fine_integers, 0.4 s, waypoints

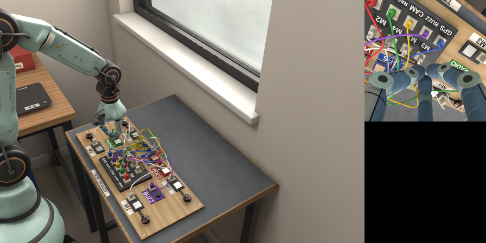R 317 -79 148, 0 0 -100, 33 94 0, 3, tips 0 -9 147, 10 5 147, -8 4 147. Base. Camera -310 -828 934, 64 46 -61, 59 -81 0
31738,-7914,14845,-5334,-30932,-2,343,0,-891,14657,954,516,14674,-826,447,14713,0,0,0

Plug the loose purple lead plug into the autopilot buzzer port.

32407,-7903,12840,-1210,-31357,15,30,0,-332,14536,271,172,14441,4,23,14413,0,-3,-1
